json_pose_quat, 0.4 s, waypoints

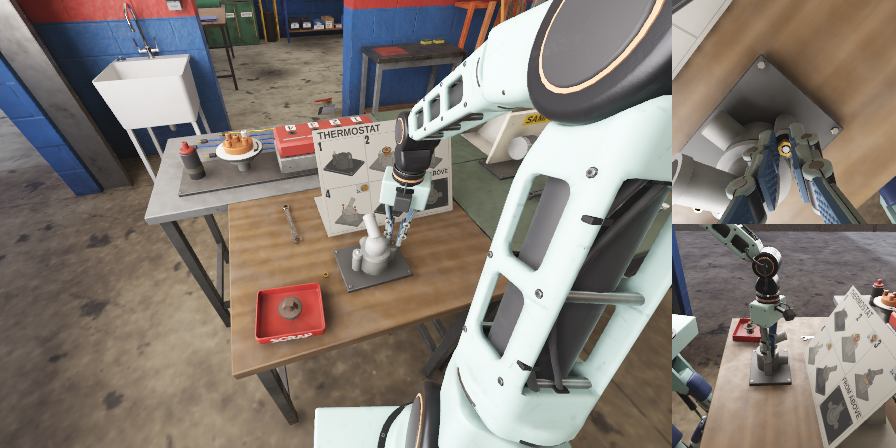R 455 -21 957, 0 0 -100, -30 -95 0, 12. Base. Camera 1 134 1459, 71 -1 -71, -2 -100 0
{"arm": {"position": [0.455, -0.021, 0.957], "rotation": [0.002, 0.988, -0.153, 0.000], "gripper": 0.012}, "base": [0.000, 0.000, 0.000]}

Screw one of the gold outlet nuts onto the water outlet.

{"arm": {"position": [0.451, -0.026, 0.957], "rotation": [0.001, 0.818, -0.576, 0.000], "gripper": 0.000}}
